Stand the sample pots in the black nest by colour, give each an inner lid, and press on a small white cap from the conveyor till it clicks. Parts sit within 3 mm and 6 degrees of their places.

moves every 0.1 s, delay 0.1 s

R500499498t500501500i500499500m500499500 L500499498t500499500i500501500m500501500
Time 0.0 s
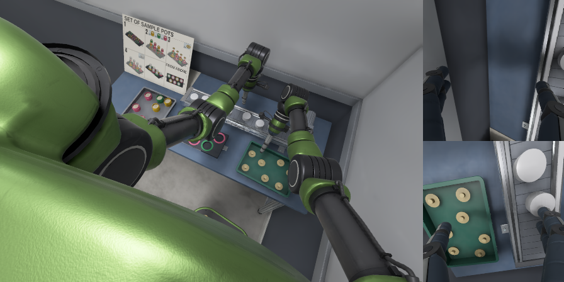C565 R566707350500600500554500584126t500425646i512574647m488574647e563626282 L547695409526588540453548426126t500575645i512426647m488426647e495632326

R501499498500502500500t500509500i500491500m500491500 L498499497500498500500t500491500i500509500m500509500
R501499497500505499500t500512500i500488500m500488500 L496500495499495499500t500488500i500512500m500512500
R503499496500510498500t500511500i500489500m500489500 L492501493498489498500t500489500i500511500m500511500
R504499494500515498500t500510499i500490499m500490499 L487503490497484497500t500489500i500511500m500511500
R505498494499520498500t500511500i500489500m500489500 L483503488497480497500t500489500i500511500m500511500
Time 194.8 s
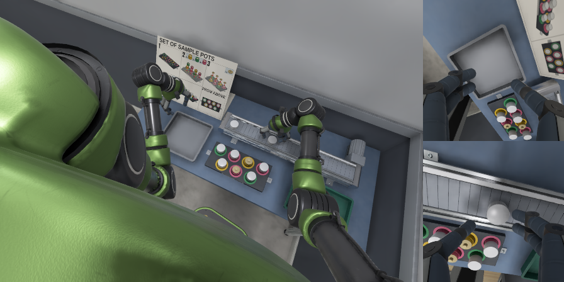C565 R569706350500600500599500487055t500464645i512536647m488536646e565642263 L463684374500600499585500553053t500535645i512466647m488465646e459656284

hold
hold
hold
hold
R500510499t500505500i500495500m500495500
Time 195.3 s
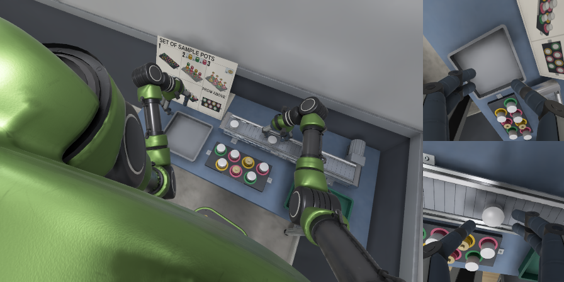C565 R571706351500600500599500487055t500464645i512536647m488536646e567641265 L463684374500600499585500553053t500535645i512466647m488465646e459656284

R499519499
R499521498i500495500
R499516498t500504500i500495500m500495500
Rt500504500i500495500m500495500
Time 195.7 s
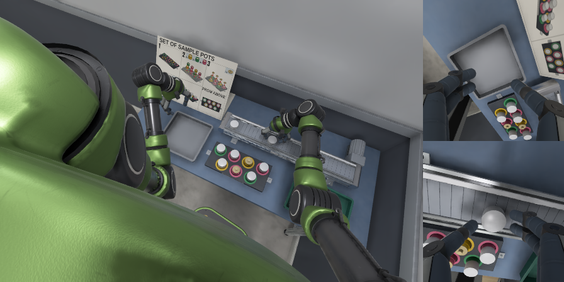C565 R570711351500600500599500487046t500468645i512531647m488532646e567640265 L463684374500600499585500553053t500535645i512466647m488465646e459656284

R500503498t500504500i500495500m500495500
Rt500504500i500495500m500495500
Rt500504500i500495500m500495500
Rt500504500i500495500m500495500
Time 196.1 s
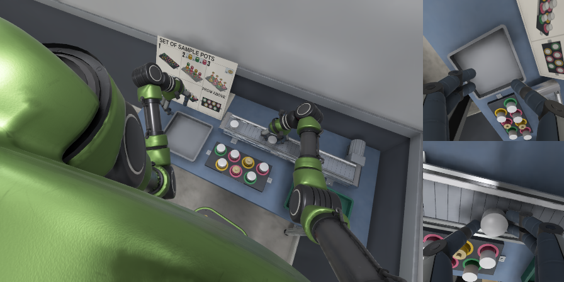C565 R570713350500600500599500487037t500472645i512526647m488527646e567640266 L463684374500600499585500553053t500535645i512466647m488465646e459656284

Rt500504499i500496499m500497499
R500496499t500516494i500488496m500488496
R500491499t500527489i500480493m500480493
R500485499t500529487i500477491m500477492
R499481497t500528488i500476491m500476492
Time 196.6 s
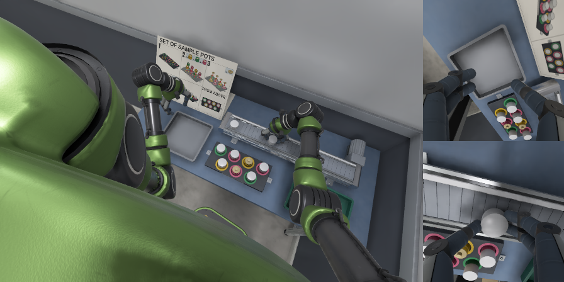C565 R570711351500600500599500487031t500476644i512524646m488525646e567640265 L463684374500600499585500553053t500535645i512466647m488465646e459656284

R491483491500498501500m500476491
R480488482500496501500
R465496472500493500500
R454503463500492500500
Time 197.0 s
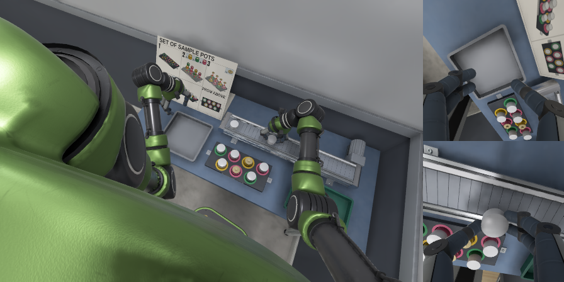C565 R566706347500600500599500490031t500476644i512524646m488525646e565642262 L463684374500600499585500553053t500535645i512466647m488465646e459656284

R447507458500491500500
R445509456500490500500
R445510456500490500500
R446511457500490500500
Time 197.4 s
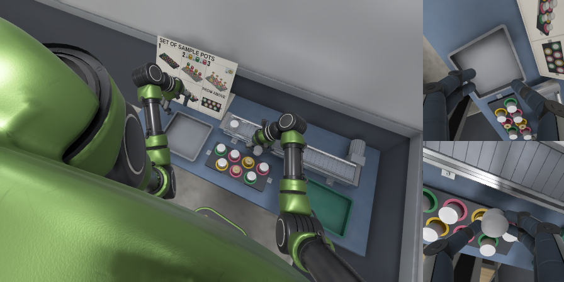C565 R549709334501600500600499501031t500476644i512524646m488525646e558650249 L463684374500600499585500553053t500535645i512466647m488465646e459656284

R450511460500491501500
R456510465499492501500
R467507473
R478505481500496501500
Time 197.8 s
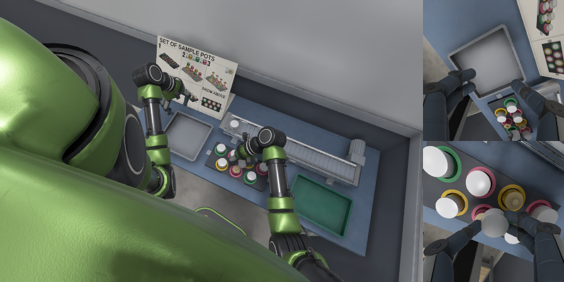C565 R532712321500600500599500511031t500476644i512524646m488525646e553654237 L463684375500600499585500553053t500535645i512466647m488465646e459656285

R489502490
hold
R499500498500500500500
hold
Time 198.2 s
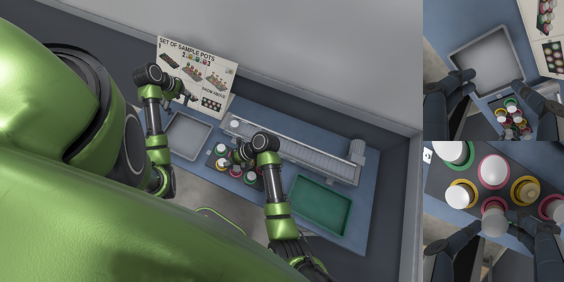C565 R528713318500600500599500513031t500476644i512524646m488525646e552655234 L463684375500600499585500553053t500535645i512466647m488465646e459656285

hold
hold
R501507500500500499500
R501514500500500498500
R500518500
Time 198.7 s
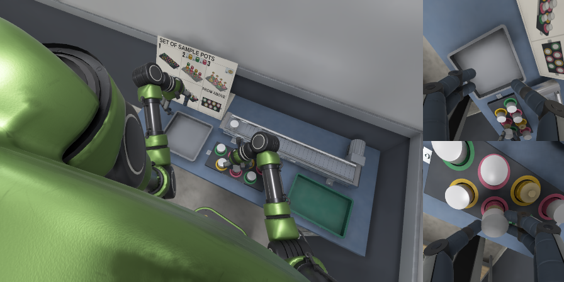C565 R528714318500600500599500513031t500476644i512524646m488525646e552655234 L463684375500600499585500553053t500535645i512466647m488465646e459656285

R500516499
R500515499500500499500
R501514499
R500513499
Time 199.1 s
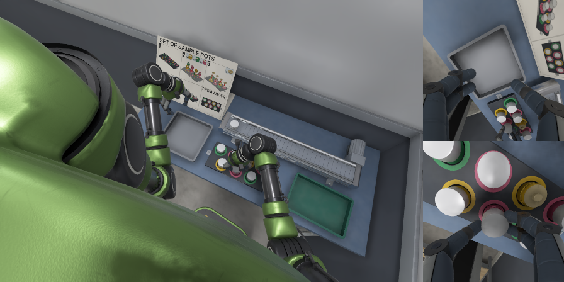C565 R528720318502600500599498513031t500476644i512524646m488525646e552654235 L463684375500600499585500553053t500535645i512466647m488465646e459656284

R500512498
R500513498
R501515498
hold
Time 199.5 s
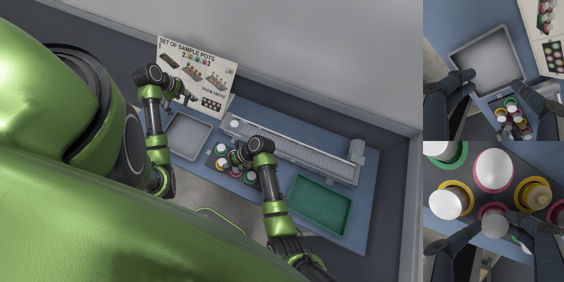C565 R528722319503600500599497513031t500477643i512524646m488525646e552654236 L463684375500600499585500553053t500535645i512466647m488465646e459656285

R501512498
R501506498
R501500498
R501500498
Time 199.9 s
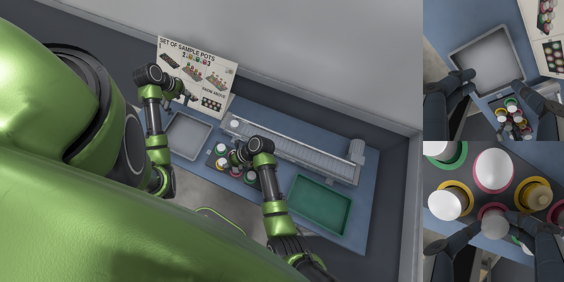C565 R528723319503600501599497513030t500477643i512523646m488525645e552654237 L463684375500600500585500553053t500535645i512466647m488465646e460656286

R501500498
hold
hold
hold
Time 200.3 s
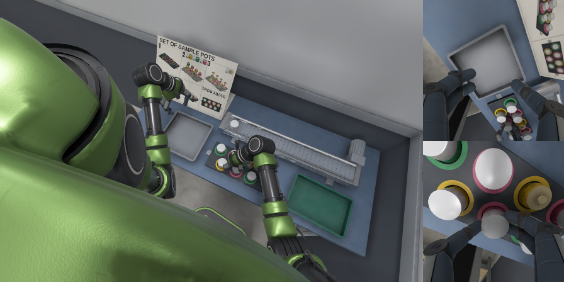C565 R528722318503600500599497513031t500476643i512523646m488525645e552654235 L463684375500600499585500553053t500535645i512466647m488465646e459656285

hold
R500500499t500514495i500488496m500488497
Rt500501500i500499500m500499500
R500499499t500499500i500501500m500501500
R500498499t500498500i500502500m500503500
R500497499t500497500i500503500m500503500
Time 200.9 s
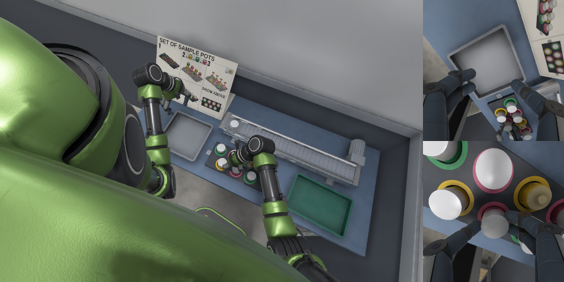C565 R528722318503600500599497513035t500474644i512525646m488527646e552654235 L463684375500600499585500553053t500535645i512466647m488465646e459656285

R501496498t500492500i500510500m500508500
R501488498t500490501i500511500m500509500
R501481500500501500500t500492501i500508500m500506500
R500477513500505500500t500496501i500503500
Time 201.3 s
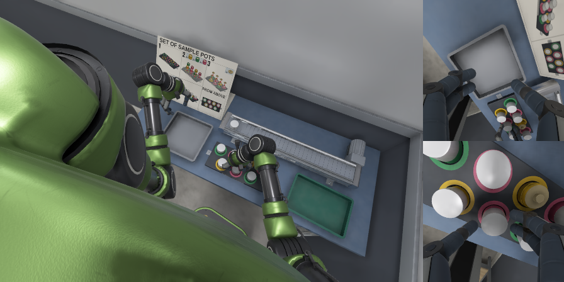C565 R528720318503600500599497513051t500466644i512534646m488534646e552654235 L463684375500600499585500553053t500535645i512466647m488465646e459656284

R500478528500510501500m500500501
R500481546500516501500m500500501
R500484559501520501500
R500485566501522501500
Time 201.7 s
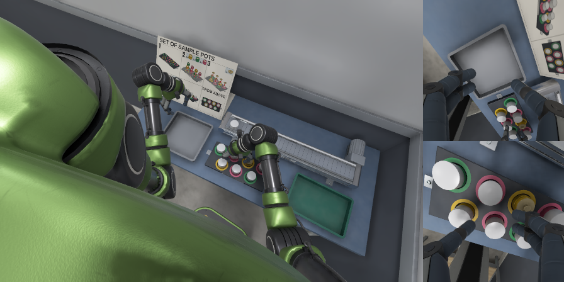C565 R528713329502600499600498500055t500464645i512535646m488535647e552653241 L463684375500600499585500553053t500535645i512466647m488465646e459656285

R500486568501523501500
R501487568501523501500
R501488565501522501500
R501490559501520501500
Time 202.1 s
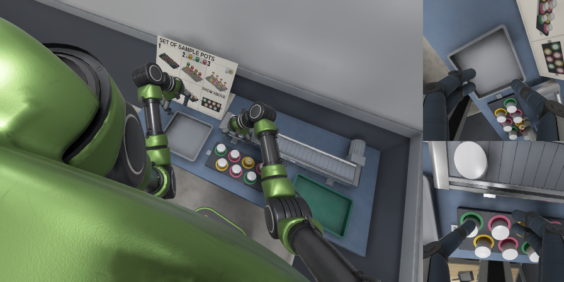C565 R528709352501600499597499474055t500464645i512535646m488535647e550645259 L463684374500600499585500553053t500535645i512466647m488465646e459656284

R500491551501517500500
R500493537502513500500
R500495523502508500500
R501497511
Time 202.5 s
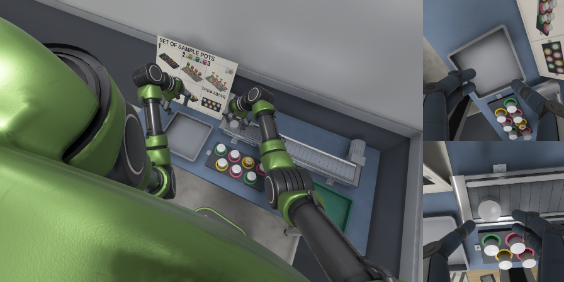C565 R528706369500600499590500456055t500464645i512535646m488535647e549633276 L463684374500600499585500553053t500535645i512466647m488465646e459656284

hold
R501499499
hold
hold
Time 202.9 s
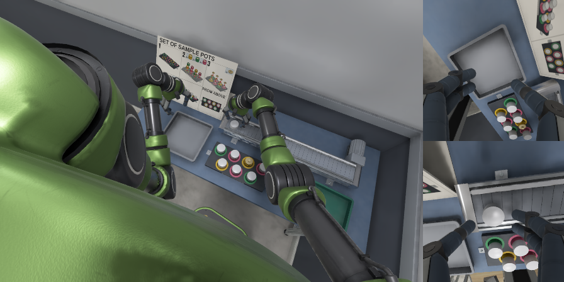C565 R528706371500600500589500454055t500464645i512535646m488535647e549631279 L463684374500600499585500553053t500535645i512466647m488465646e459656284

hold
R499510499500501500500t500505501i500495501m500495500
R499519499
R499521499t500505500i500495500m500495500
R500515499500500500500t500505500i500494500m500495500
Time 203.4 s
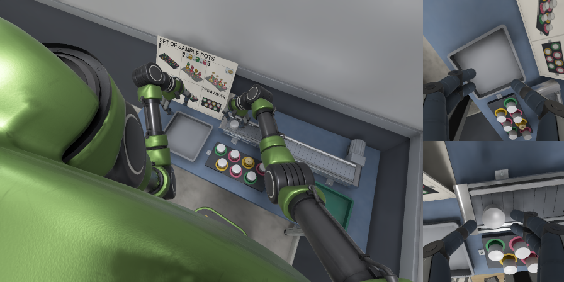C565 R527709371500600500589500454049t500467646i512532647m488532647e549630280 L463684374500600499585500553053t500535645i512466647m488465646e459656284

R501508498t500506500i500494500m500495500
R501503498t500505500i500495500m500495500
Rt500505500i500495500m500495500
R500499498t500501500i500494500m500495500
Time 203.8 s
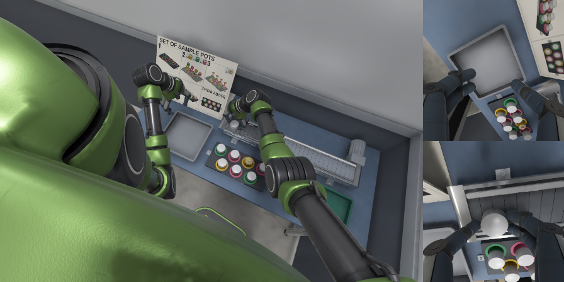C565 R527713371500600500589500454037t500473646i512526647m488527647e549627282 L463684374500600499585500553053t500535645i512466647m488465646e459656284

Rt500501500i500499500m500499500
Rt500513496i500491497m500491497
R500495498t500525490i500484494m500483494
R500491498t500532485i500477491m500476491
R500484498t500530486
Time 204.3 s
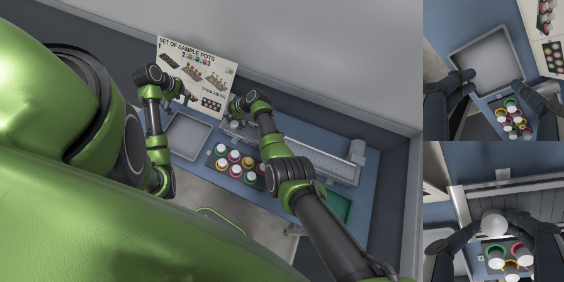C565 R527713371500600500589500454032t500475645i512524647m488525647e549627282 L463684374500600499585500553053t500535645i512466647m488465646e459656284

R501480498i500476491m500475491
R502479494500502500500t500528488
R504482488500505500500
R507487479500508500500
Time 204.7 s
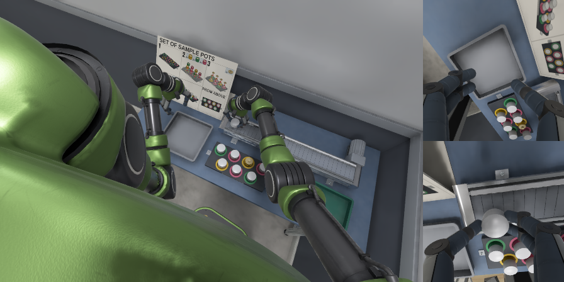C565 R528707371500600500588500453031t500477644i512524646m488525646e549630279 L463684374500600499585500553053t500535645i512466647m488465646e459656284

R511493470500510500500
R514499460500513500500
R517505453500515500500
R520510445500518500500
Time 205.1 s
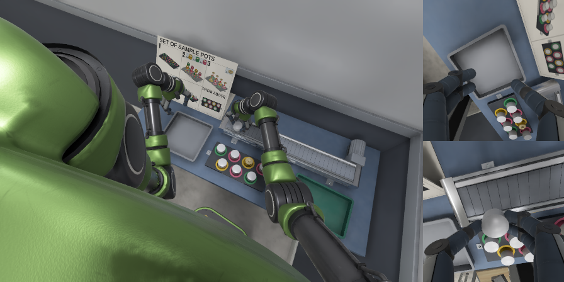C565 R531704363500600500583500444031t500477644i512524646m488525646e551640266 L463684374500600499585500553053t500535645i512466647m488465646e459656284

R522514439500520500500
R523517436499521500500
R522518438499521500500
R518516449500517500500
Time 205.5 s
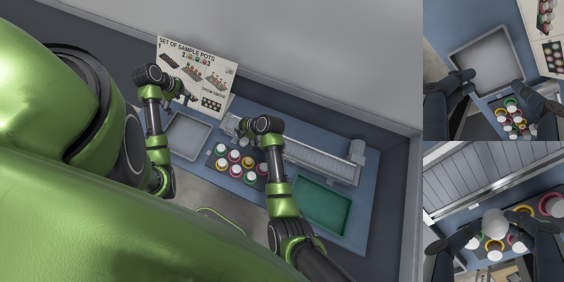C565 R538708344500600500568501427031t500477644i512524646m488525646e553652244 L463684374500600499585500553053t500535645i512466647m488465646e459656284

R513512462500513499500
R508507478
hold
R501501497500501500500
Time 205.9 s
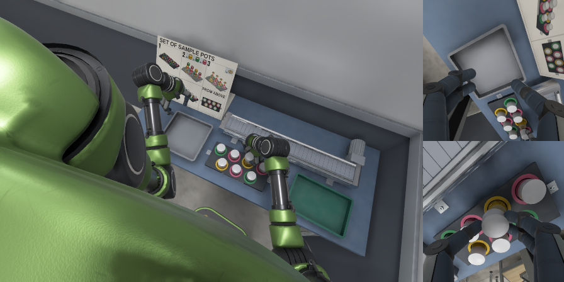C565 R543713330500600500554500416031t500477644i512524646m488525646e553656228 L463684375500600499585500553053t500535645i512466647m488465646e459656285

hold
hold
R500499498
R501503498499500500500
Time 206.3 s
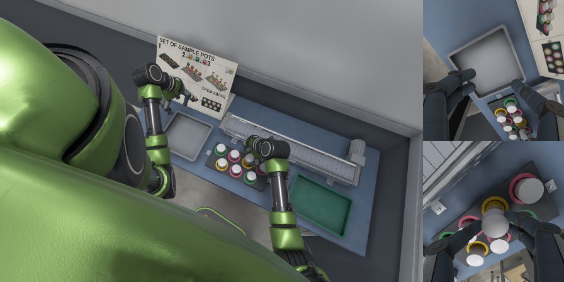C565 R543713329500600500553500415031t500477644i512524646m488525646e554656227 L463684375500600499585500553053t500535645i512466647m488465646e459656284

R501511498
R502517499498500499500
R501518499
R501516499
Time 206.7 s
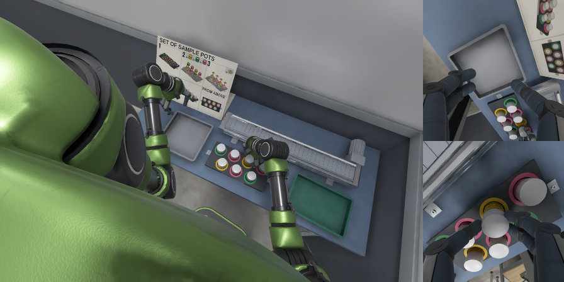C565 R544717329500600498553498415031t500477644i512524646m488525646e554656228 L463684375500600499585500553053t500535645i512466647m488465646e459656285

R500515498
R500514498
R500513498
R500513498
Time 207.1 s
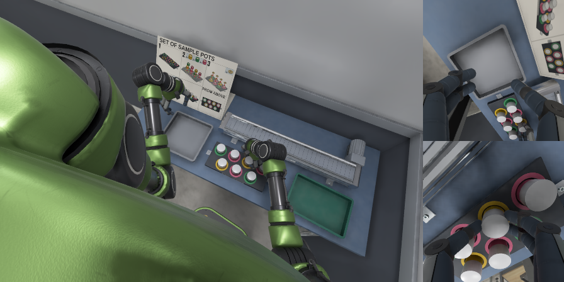C565 R544722329501600498553498416031t500477644i512524646m488525646e554656229 L463684375500600499585500553053t500535645i512466647m488465646e459656285

R500515498
R500515498
hold
R501510497
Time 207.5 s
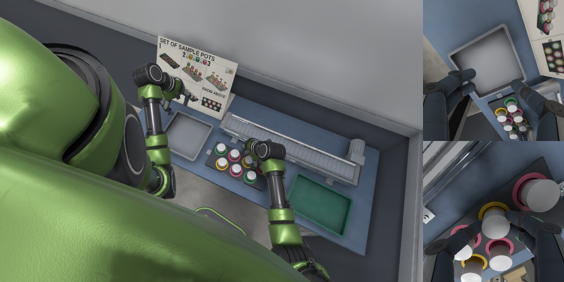C565 R544723330501600499553498415030t500478643i512524646m488526646e554655231 L463684375500600500585500553053t500535645i512466647m488465646e460656286

R501504497
R501501497
R501501497
hold
